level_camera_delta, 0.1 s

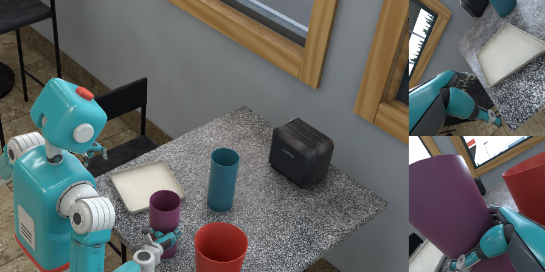R -20 1319 1236, -20 14 97, 98 0 21, 63, tips 9 -14 78, 14 76 77, 2 76 78, -8 76 77, -19 72 65. L -251 1297 1470, 0 100 0, -75 0 -67, 63, tips 10 8 81, 14 -69 82, 3 -70 83, -8 -70 80, -19 -69 68. Camera 1429, 5 62 78, 100 -7 0

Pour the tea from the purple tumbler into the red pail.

R500499500500500500500t501523505i500490504m501492503r500494503l500500500 L500500500500500500500
